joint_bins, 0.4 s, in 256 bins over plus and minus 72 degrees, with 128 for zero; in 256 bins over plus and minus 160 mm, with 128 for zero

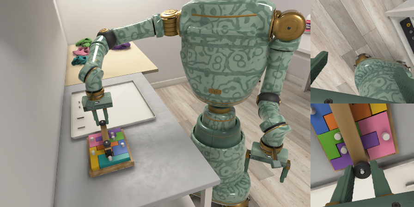R joints 87 58 -90 87 -125 95 -38, 523 -373 863, 0 0 -100, 64 -77 0, 27. L joints 12 -3 5 105 48 -137 46, 402 254 709, 0 0 -100, 0 -100 0, 110. Torso joints 292. Base. Camera 1073 196 1373, -75 -42 -51, -45 89 -7

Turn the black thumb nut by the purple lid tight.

120 128 140 128 121 134 213 51 128 128 128 128 128 128 128 255 128 128 128 128
